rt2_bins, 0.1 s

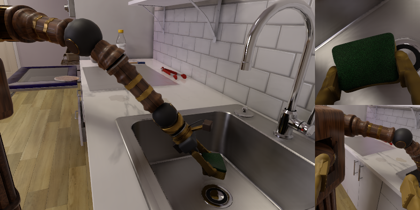R 353 -97 1199, -40 91 -7, 91 39 -17, 100. L 656 496 810, 57 39 -72, 57 -82 0, 73. Camera 858 -35 1210, -57 73 -37, 78 62 4

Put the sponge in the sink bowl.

0 128 128 128 128 128 128 0 129 129 121 128 128 128 71
